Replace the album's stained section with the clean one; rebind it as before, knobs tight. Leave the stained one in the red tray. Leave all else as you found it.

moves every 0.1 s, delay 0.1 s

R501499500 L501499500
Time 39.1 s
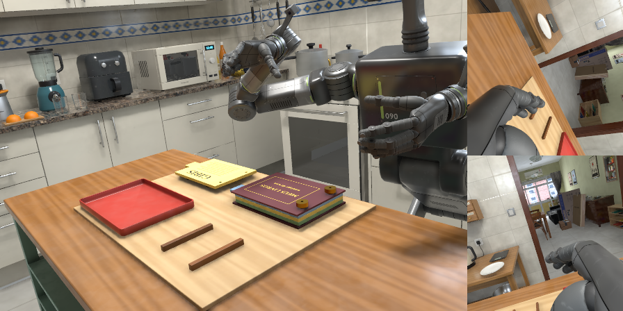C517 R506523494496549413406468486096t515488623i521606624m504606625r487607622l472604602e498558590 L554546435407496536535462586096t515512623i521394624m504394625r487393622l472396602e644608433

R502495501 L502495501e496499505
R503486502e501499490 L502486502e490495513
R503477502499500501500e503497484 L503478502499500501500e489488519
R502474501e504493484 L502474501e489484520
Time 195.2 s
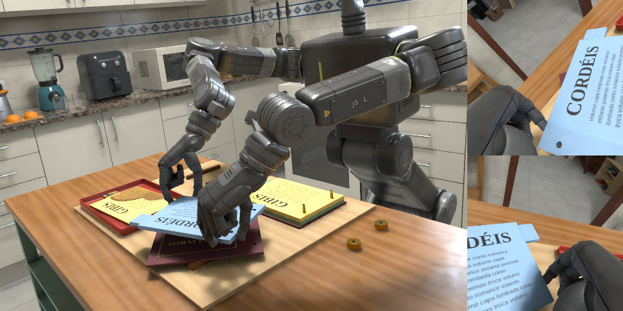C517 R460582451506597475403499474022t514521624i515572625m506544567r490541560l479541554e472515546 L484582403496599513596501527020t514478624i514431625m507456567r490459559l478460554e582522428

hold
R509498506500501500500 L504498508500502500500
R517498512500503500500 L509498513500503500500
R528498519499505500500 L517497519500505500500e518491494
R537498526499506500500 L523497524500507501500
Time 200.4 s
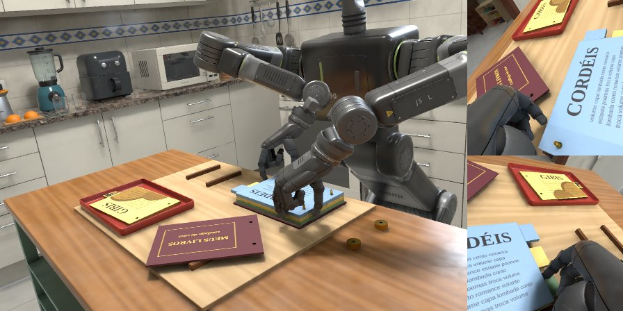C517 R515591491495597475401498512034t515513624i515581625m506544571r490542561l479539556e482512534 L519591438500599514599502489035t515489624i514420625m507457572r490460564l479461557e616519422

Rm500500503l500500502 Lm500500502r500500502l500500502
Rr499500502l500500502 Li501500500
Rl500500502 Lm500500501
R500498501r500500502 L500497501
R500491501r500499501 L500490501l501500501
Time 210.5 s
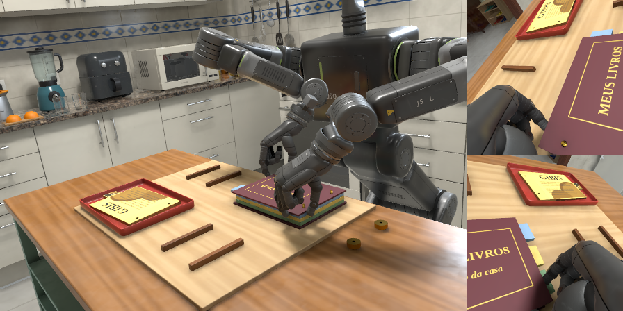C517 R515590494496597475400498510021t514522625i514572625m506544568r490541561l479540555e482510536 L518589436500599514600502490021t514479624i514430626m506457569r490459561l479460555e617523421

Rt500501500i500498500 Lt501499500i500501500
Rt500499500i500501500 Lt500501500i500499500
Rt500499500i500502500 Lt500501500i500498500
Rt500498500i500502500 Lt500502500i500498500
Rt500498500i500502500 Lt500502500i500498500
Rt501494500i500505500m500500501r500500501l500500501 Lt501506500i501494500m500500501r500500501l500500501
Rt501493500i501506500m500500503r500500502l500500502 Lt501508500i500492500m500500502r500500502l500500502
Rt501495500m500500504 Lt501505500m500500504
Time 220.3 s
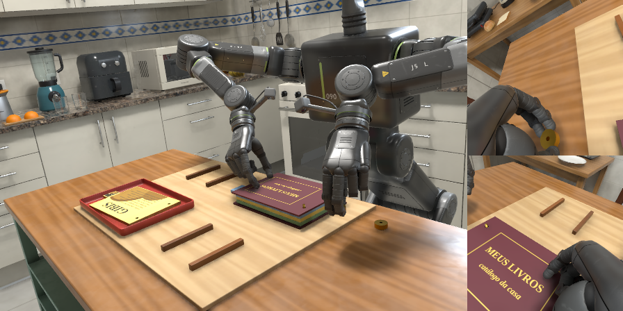C517 R504587480540588475446501416033t515514625i515581625m506544574r490540566l479539560e463512576 L534581424499600500527500596017t515469623i524436625m506437624r490457555l478458551e610519422

L480500532500447499500e420485519
Rt496500500 L482500529500448499500e428473528
Re498505500 L485499524500447499500e438467534
L489500519500447499500e450472535
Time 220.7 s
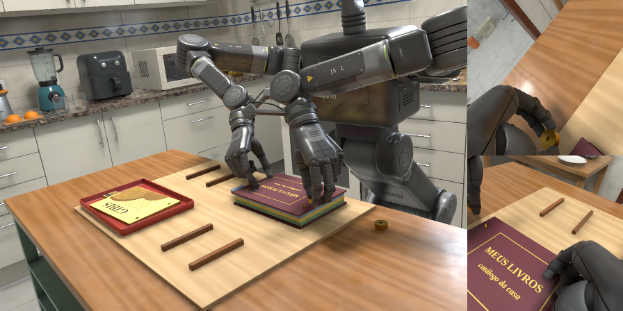C517 R504587480540588475446501416033t516514625i515580625m506544574r490540566l479539560e463512576 L525581436500600500452500588017t515469623i524436625m506437624r490457555l478458551e579509433

Rt495500499 L492502513500452500500e465485527
L496503507500461500500e477491520
L499504503501474500500e486489516
L500501501501488501500e493490510
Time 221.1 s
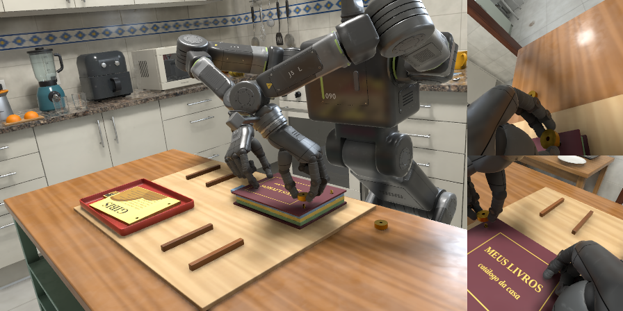C517 R504587480540588475446500416033t516514624i515580625m506544574r490540566l479539560e463512576 L522583441501600500409501541017t515469623i524436625m506437624r490457555l478458551e568504442

hold
Rt494500500 L502500501500500500500
Ri499500501 L501500500
hold
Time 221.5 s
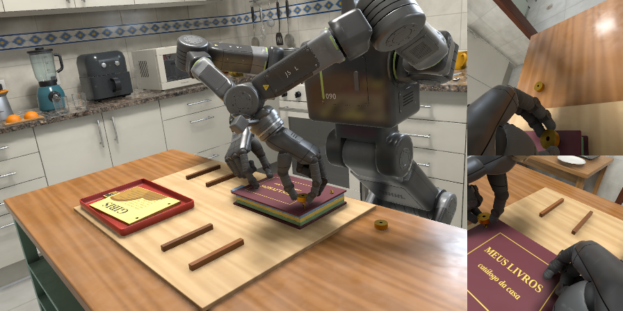C517 R504587480540588475446500416033t516514624i515580625m506544574r490540566l479539560e463512576 L522583441500600500406500535017t515469623i524436625m506437624r490457555l478458551e567502443

L501499499
L502500499
L502502500
L501504500
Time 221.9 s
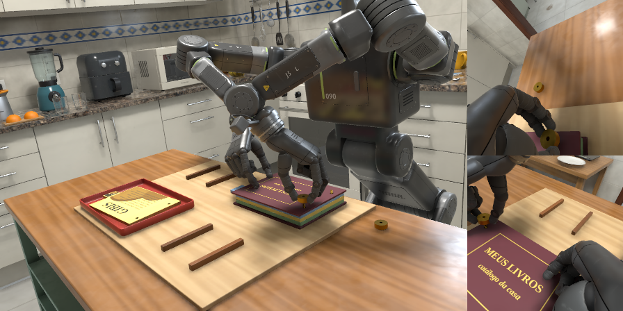C517 R504587480540588474446500416032t515514624i515580626m506544574r490540566l479539560e463513576 L522584440500600500407500535017t515469623i524436625m506437624r490457555l478458551e567503443

Rt494499499i500500499 L500506500
L500505500
hold
L501500500
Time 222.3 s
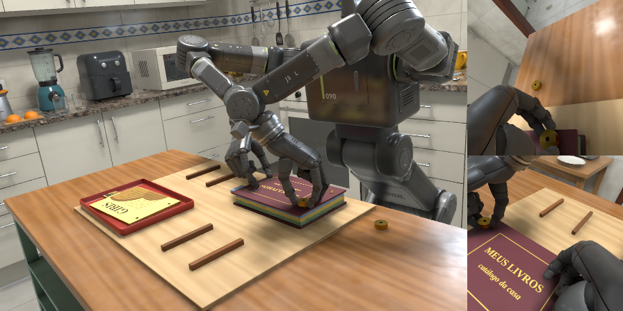C517 R504587480540588474446500416033t515514624i515580625m506544574r490540566l479539560e463513576 L522586441500600500407500536017t515469623i524437625m506437624r490457555l478458551e567504443

hold
Rt494498500
L501500500500506500500
L501500500500519500500
Ri501499500 L501500500500533500500e506488501
Rt495498501 L501500499500545500500
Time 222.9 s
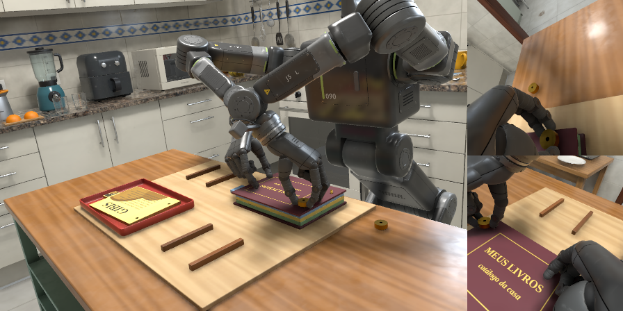C517 R504587480540588475446500416033t515514624i515580625m506544574r490540566l479539560e463512576 L522586441500600500415500552017t515469623i524437625m506437624r490457555l478458551e568501443

L501500499500553500500e522490489
L501500499500556500500e532503477
Rt494497500i499500500 L501500499500555500500
L500500499500555501500
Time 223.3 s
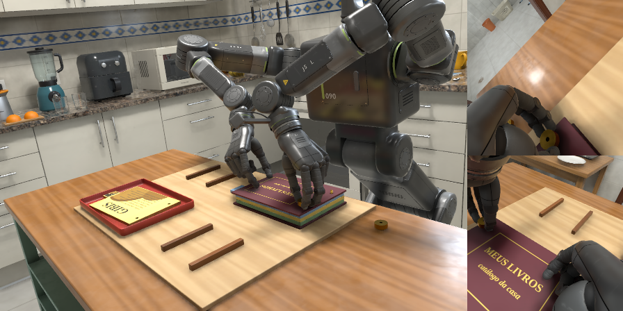C517 R504587480540588475446500416032t515515625i516580625m506544574r490540566l479539560e463512576 L522586441500600500474500597017t515469624i524438625m506437624r490457555l478458551e580500436

Rt494497499 L500500500501555500500e548511475
Rt494496499 L500500500500556500500
L500501500500556501500e557523477
L500500500500556501500
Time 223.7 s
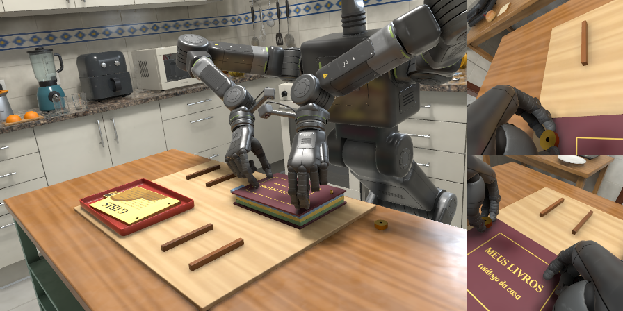C517 R504587480540588475446501416032t515514624i515580625m506544574r490540566l479539560e463512576 L522586441501600500543499590017t515469624i524438624m506438624r490457555l478458551e595503429

L500500500500552500500
Rt495496500 L500500500500544500500
L500501500501538500500
Rt496496500 L500501500501535500500e510497501
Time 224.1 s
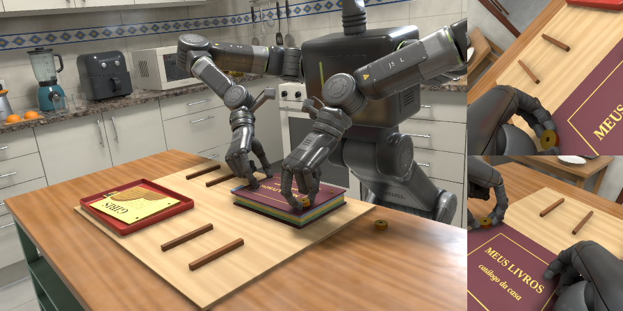C517 R504587480540588475446501416033t514514624i515580625m506544574r490540566l479539560e463512576 L523586441501600500595499531017t515469624i524438625m506438624r490457555l478458551e616509424

L500500500501533500500e508503499
L499500500501530501500e507520495
L499501500501528501500t500488497i499504499m500503500e506532492
L500500500500531500500e502537493
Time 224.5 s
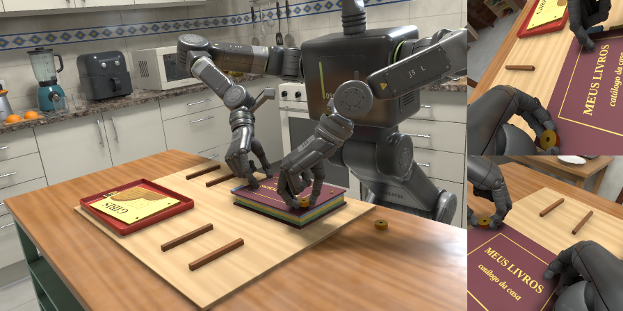C517 R504587480540588475446501416033t515514624i515580625m506544574r490540566l479539560e463512576 L522586440500600500599500484017t516470624i524438625m506438624r490457555l478458551e619515423

L499500501500536500500e494540494
L499500501501539500500e486538496
Rt496496500 L499501501501544499500
L499501501501551499500
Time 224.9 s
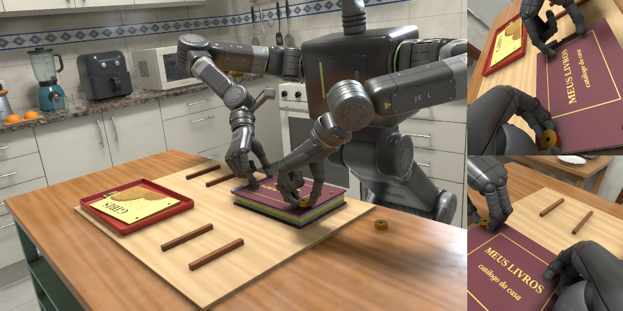C517 R504587480540588475446501416033t514514624i515580625m506544574r490540566l479539560e463512576 L523586440500600499577500436017t516469624i524437625m506438625r490457555l478458551e614529421

L499500501501555500500t498489497
L500500502501556500500e449506508
L500500502500556499500
Rt497497500 L500500502500556499500e447495515
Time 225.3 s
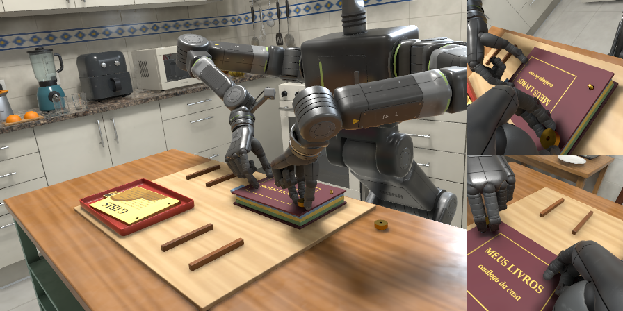C517 R504587480540588475446501416033t515513624i515579625m506544574r490540566l479539560e463512576 L522586440499600500509500400017t515468624i524437625m506437625r490457555l478458551e594532424

Ri501501501 L500500502500556499500
L500500502499556499500e456491519
L500500502499556499500e461483520
Ri500502500 L500500501499555499500e469477519
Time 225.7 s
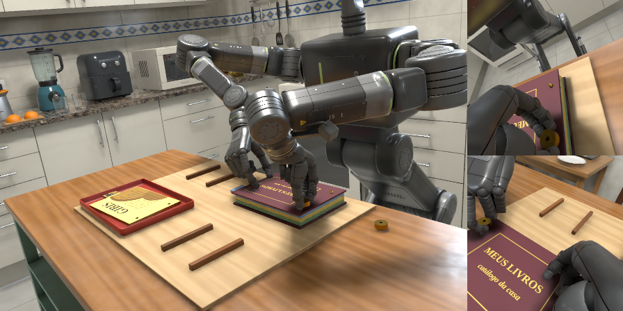C517 R504587480540588475446500416033t515513624i516579626m506544574r490540566l479539560e463512576 L522586440499600500434499425017t515469624i524437625m506437625r490457555l478458551e576528431

Ri499502500 L500500501500550499500
Rt496497501 L501500501500542499500e486483511
L501500501499527499500
L501500501499511499500e495491505
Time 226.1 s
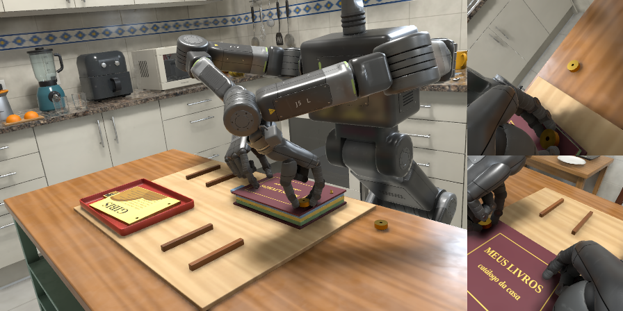C517 R504587480540588475446500416033t515513624i515580626m506544574r490540566l479539560e463512576 L522586440499600501403499477017t515468624i524437625m506437625r490457555l478458551e571522435

hold
Rt495497499
Rt498500499i500499499 L501500500500500500500t500491497
Rt499503499i500496499m500500498r500501498l500500498 L501500500500499500500t500496499i500502500m500502500
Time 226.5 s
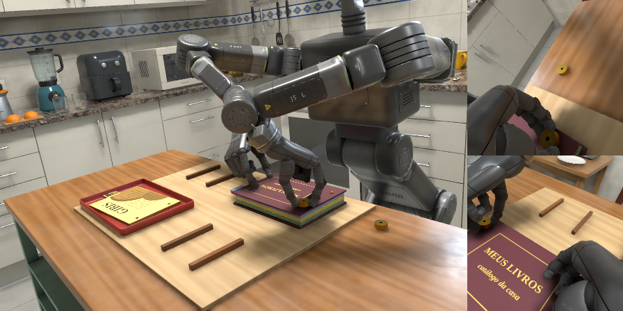C517 R504587480540588475446500416034t516513625i515581626m506544574r490540566l479539560e463512576 L522586440500600500401500487017t514468624i524437625m506437625r490457555l478458551e570519436

Rt499504500i500495500m500500497r500500497 L501500501500498500500t500501500i500499500m500499500
Rt499504500m500500497r500500497l500500497 L501500501500488500500
Rt499503500m500500497r500500497 L501499500500476500500t500501500i500498500m500498500
Ri500498500r500501498 L501498500499463500500t500502500i500498500m500497500e508504494
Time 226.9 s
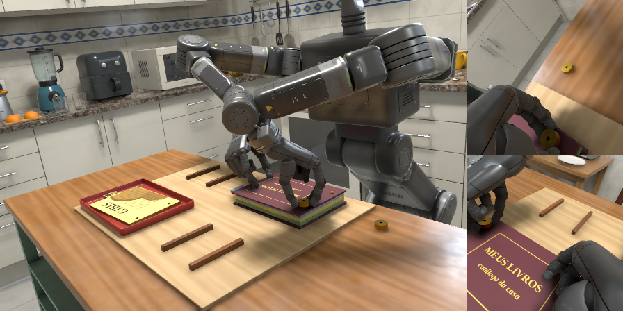C517 R504587480540588474446500416032t516514625i515578626m506544570r490540563l479540557e463512576 L522586441500600500405500470020t514471624i524435625m506436625r490457555l478458551e571521435

Rt499502500i500499500 L501497500499452500500t500504500i500496500m500496500
Rt499501500m500500501r500500501 L501497500500446500500t500504500i500497500e524502486
Rl500500501 L501498500501445500500m500498500r500501501l500501501
Ri500500499m500500502 L501498500500445501500t501502500m500498500r500501502
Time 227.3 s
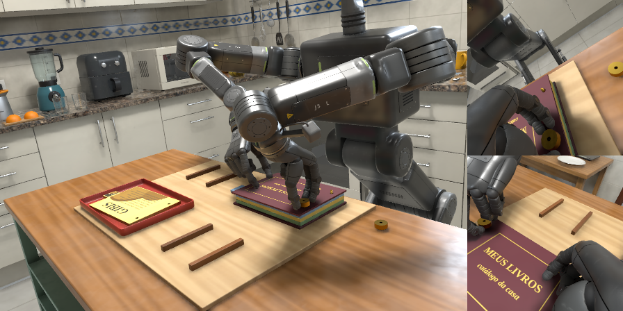C517 R504587480540588474446500416031t517515624i515578626m506544570r490540562l479539557e463513576 L522586440500600500450500414028t514475624i524432625m506432625r490457556l478459551e580522430

Rr500500501 L501499500500444501500i500499500r500502506l500501504e545497482
L501498500500444501500r500501504l501501504
Rt498500500m500500501r500500501 L501498500500445500500r500502506l501501506e550493488
Rl501500501 L501499501500445501500r500501505e548489492
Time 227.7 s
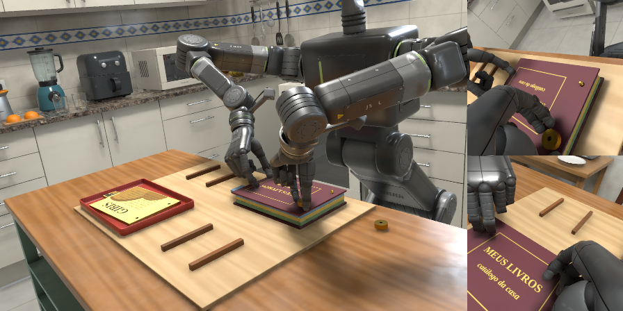C517 R504587480540588475446500416030t517515624i515578625m506544572r490540563l478539557e463512576 L522585440501600499528499404030t515476624i524431625m506430625r490459561l478460556e599520423

L501499501500445501500l500501504
Re499504498 L501498501500449501500r500500502l500500502e536480501
Ri500501501 L500498502500455501500r500500501
L500498501500460501500e511465509
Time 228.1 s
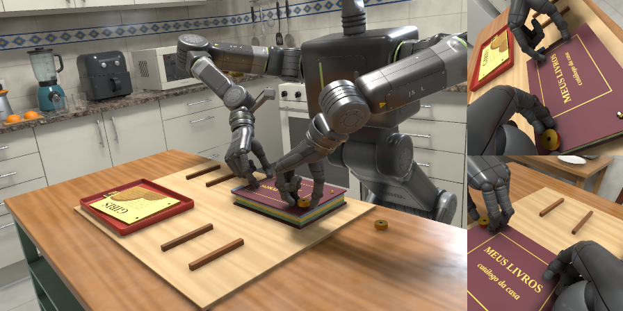C517 R504587480540588475446500416030t517515624i515578625m506544572r490540564l479539558e463512576 L522586440501600500586499449030t515476624i524431625m506430625r490460566l478461559e614512423

L500498501500468501500
L500499502500476500500
L500500501500479500500e488468514
L500498500500480500500e491477511
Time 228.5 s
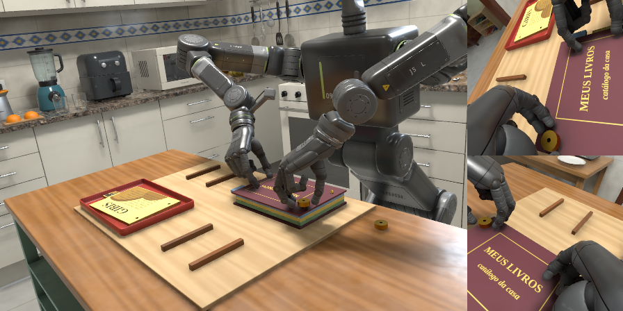C517 R504587480540588475446500416030t517515624i516578625m506544572r490540564l479539558e463512576 L522585440500600500599500486030t515476624i524431625m506430625r490460566l478461559e612497429

L501499501500480500500e496490505
L501500501500478500500e502503498
L500499501500473500500e504517492
L500498500500469500500e504525489
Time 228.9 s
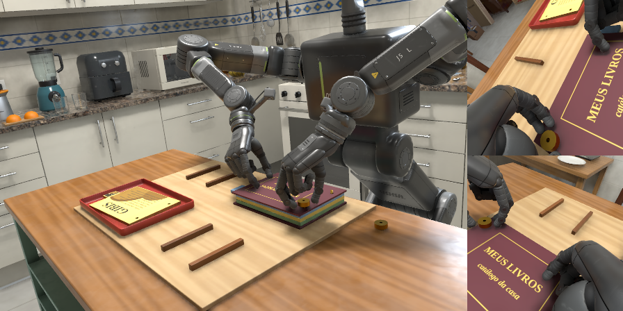C517 R504587480540588475446500416030t517515624i516578625m506544572r490540564l479539558e463512576 L523586441501600500599499513030t515476624i524431625m506430625r490460566l478461559e612495429

L499498499500467501500e499527489
L499499499500460501500e486528491
L500499500500450500500e468519497
R501504501500500500500 L500499501500446499500
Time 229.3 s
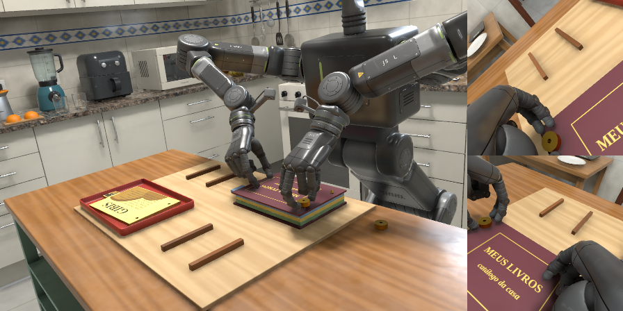C517 R504587480539588475446500416030t516515624i516578625m506544572r490540564l479539558e463512576 L522585440500600501570499571030t515476624i524431625m506430625r490460566l478461559e606508425

L500499501499445499500
L500499501499444499500e447499515
L501500501500445499500e451498518
R502503501 L501499501500445500500e456499519
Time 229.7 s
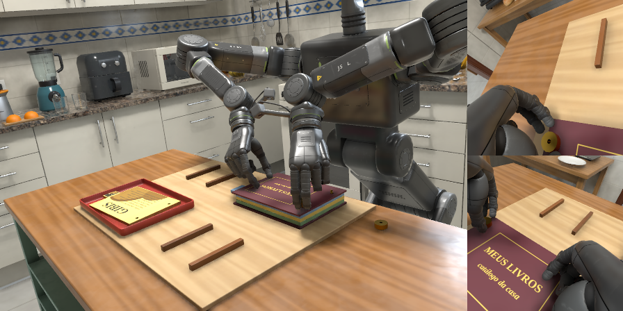C517 R504587480540588474446500416030t517515624i516578625m506544572r490540564l479539558e463512576 L522585440500600501498499600030t515476624i524431625m506430625r490460566l478461559e586508430

L501499501500444500500
L501499500500444499500e467504516
L501501500500447499500e472500516
Re499504499 L500500501500457500500e480495515
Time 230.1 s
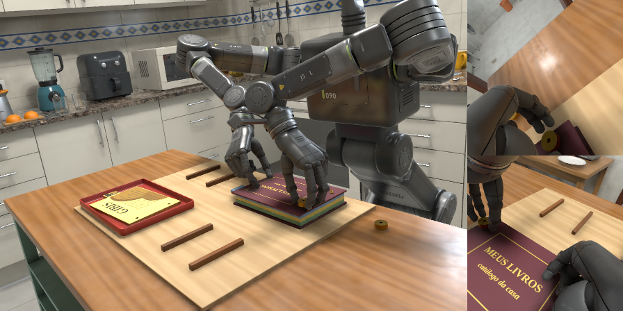C517 R504587480540588474446500416030t517515624i516578625m506544572r490540564l479539558e463512576 L522585440500600500426500567030t515476624i524431625m506430625r490460566l478461559e572509437

L501500501500470500500e487497510
L501499500500477500500e486485516
L501499499500485500500e489480517
L500498500500494500500
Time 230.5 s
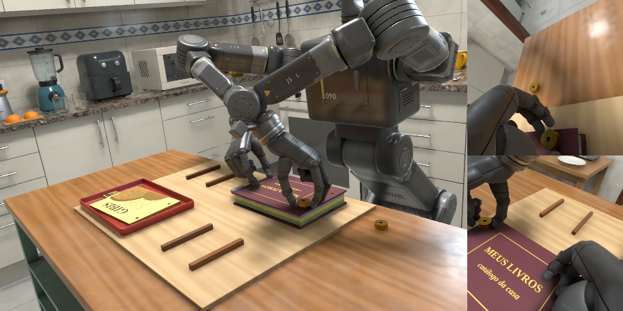C517 R504587480540588474446500416030t517515624i516578625m506544572r490540564l479539558e463512576 L522585440500600500407500536030t515476624i524431625m506430625r490460566l478461559e567504443

L501500500
hold
hold
hold
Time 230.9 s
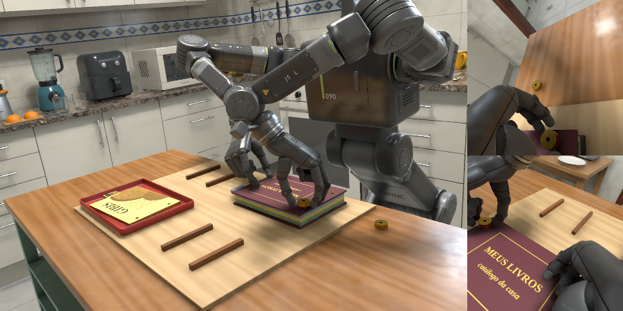C517 R504587480540588474446500416030t517516624i516578625m506544572r490540564l479539558e463512576 L522586440500600500407500536030t515476624i524431625m506430625r490460566l478461559e567503443

hold
L502499500
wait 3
Lt500497500i500504500m500504500
L501500500500501501500t500491500i500509500m500509500
Lt500497500i499501500m500501500
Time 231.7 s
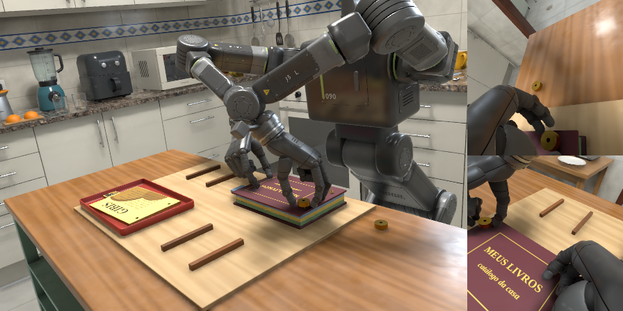C517 R504587480540588474446500416030t517515624i516578625m506544572r490540564l479539558e463512576 L522586440500600500407500536027t515474624i524433625m506432625r490460566l478461559e567503443

L501499500500502500500t501493498i499502499m500502499r500500498l501500498
L501499500500503500500t501489497i499503499m500503498r500500497
L501499500500505500500t501487496i499505498m500505498r500500497l501500497
L501499499500515500500t501488497i499505499m500505499r500500497
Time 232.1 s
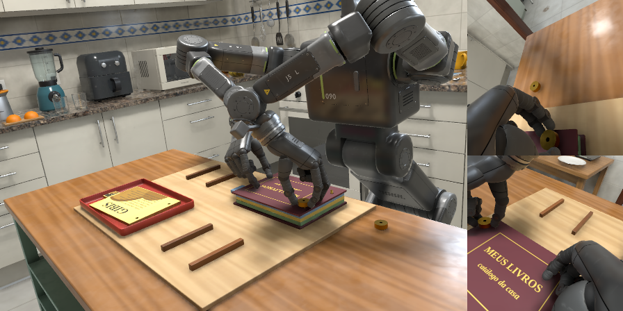C517 R504587480540588474446500416030t517516624i516578625m506544572r490540564l479539558e463512576 L522586440500600500408500539019t515470624i523436625m506436624r490460564l479461558e567503443

L502499499500528500500i500505499r500500497l501500498
L502499499500541500500r500500497l500500498e512484499
L501499499500549500500t501488497r500500497l500500498e518488493
L501499499500554500500m500503499l500500498e529501480
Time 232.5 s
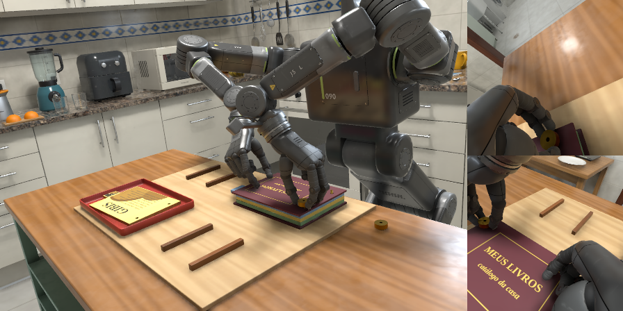C517 R504587480540588474446500416030t517516624i516578625m506544572r490540564l479539558e463512576 L522586440500600501428500570018t516470624i524437625m506437624r490460561l479461555e570499443

L501499499500555501500r500499497l500499498e537507474
L501499498500555501500
L501499499500556500500e547508476
L501499499500555500500t500487496i499504499r499499499l500499499
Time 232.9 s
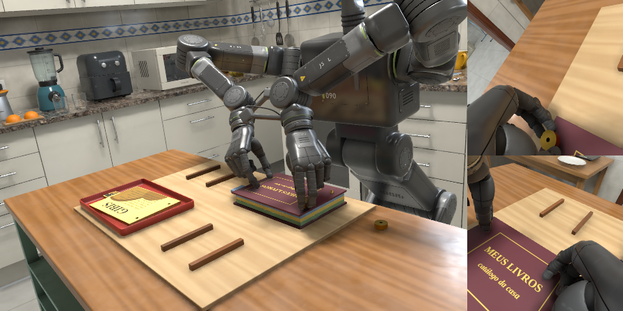C517 R504587480540588474446500416030t517516624i516579625m506544572r490540564l479539558e463512576 L522586440500600501510499599018t516470624i524437625m506438624r490459557l479460552e589501432

L500500499500555501500e557520477
L501500499500555501500
L501499499500553501500r500498499l500499499
L500500499500546501500
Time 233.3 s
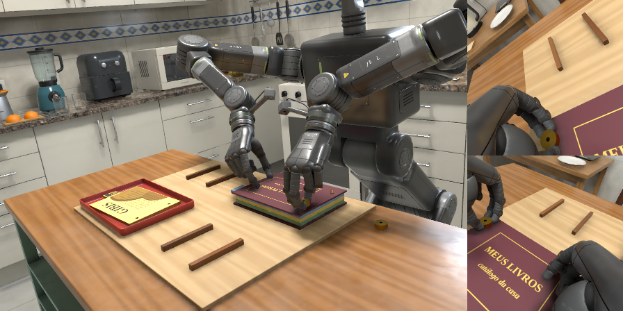C517 R504587480540588474446500416030t517516624i516579625m506544572r490540564l479539558e463512576 L523586440501600500579499562017t517469624i524436625m506437624r490459557l478459552e611507425

L500500499501538500500t498489497
L500499500501534500500
L500500500501532500500
L499499499501530501500e507511497
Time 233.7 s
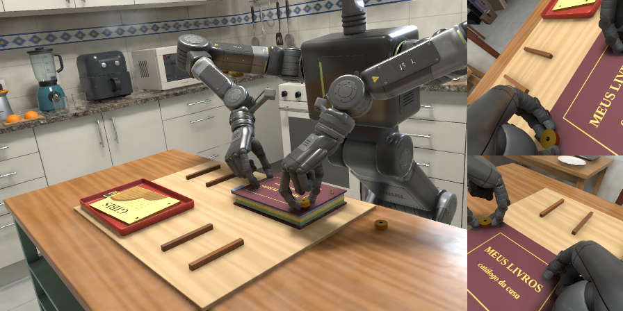C517 R504587480540588474446500416030t517516624i516579625m506544572r490540564l479539558e463512576 L523586440501600500600499510017t516469624i524436625m506437624r490457556l478458551e617508424

L499499500500529501500e506524494
Re500503499 L499499500500530501500t499487496i499507498m500505498e504534493
L499499500500534500500e498541493
L500499500500539500500e490541495
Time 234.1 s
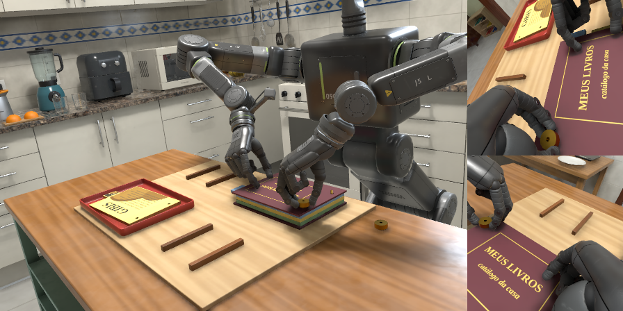C517 R504587480539588474446500416030t517516624i516578625m506544572r490540564l479539558e463512576 L523586440500600500594500467017t516469624i524437625m506437624r490457556l478458551e619521422

L500499500500544500500
L500500501500550500500
L499499501500554500500
L500499501501555500500
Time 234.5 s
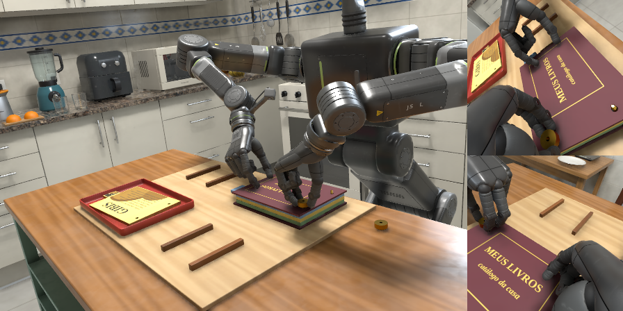C517 R504587480540588474446500416030t517516624i516578625m506544572r490540564l479539558e463512576 L523586440500600499554499416017t516469624i524437625m506437624r490457556l478458551e606531421

L500499501500556499500e447504510
L500499501500556499500e447495514
L500499502499556499500
L500499502499555499500e456495519
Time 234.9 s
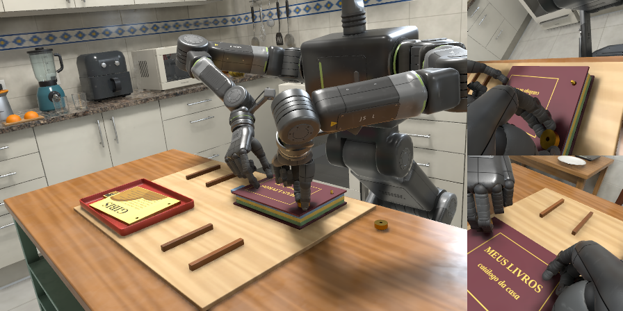C517 R504587480540588474446500416030t517515624i516578625m506544572r490540564l479539558e463512576 L522586440499600500476500403017t515469624i524437625m506437624r490457556l478458551e586531426

L501499501499555499500e461487519
L501499501499555499500e466476519
L501499501499553499500
L501498501499546499500e483484512
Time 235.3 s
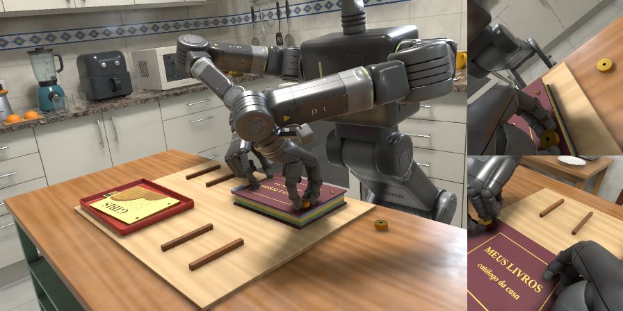C517 R504587480540588474446500416030t517515624i516578625m506544572r490540564l479539558e463512576 L522586440499600500414499449017t515469624i524437625m506437624r490457556l478458551e573524433

L501499501499534499500e489482510
L501499501499517499500
hold
hold
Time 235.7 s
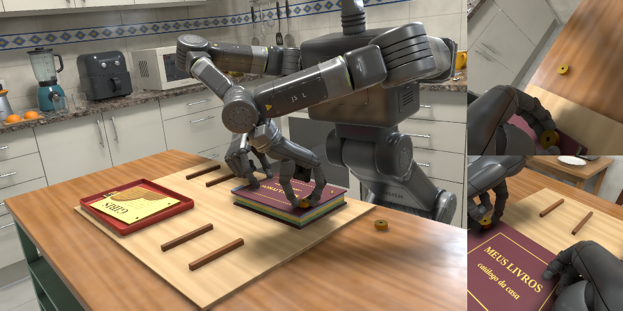C517 R504587480540588474446500416030t517516624i516578625m506544572r490540564l479539558e463512576 L522586440500600500401500487017t515469624i524437625m506437624r490457556l478458551e570520436

Lt500489497m500504499
L501498500500496500500t500495499i500502500m500501500
L501498500500485500500t500501500i500499500m500499500
L501498500500472500500t500501500i500499500
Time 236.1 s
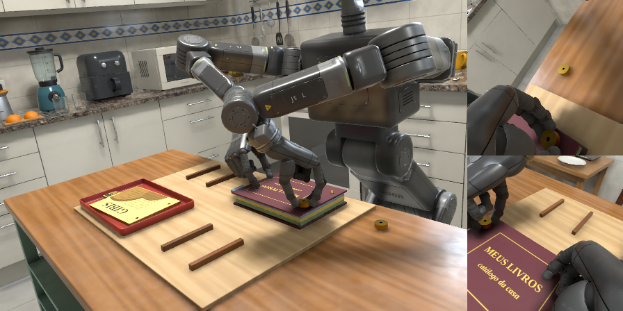C517 R504587480540588474446500416030t517516624i516578625m506544572r490540564l479539558e463512576 L522586440500600500403500478019t515470624i524436625m506436625r490457556l478458551e570520435

L501498500500459500500t500501500i500498500m500499500e511503493
L501497500500450500500t500501500i500497500m500498500
L501498500499446500500t500503500i500496500m500496500
L502499500500446501500r500500501l500500501e535501482
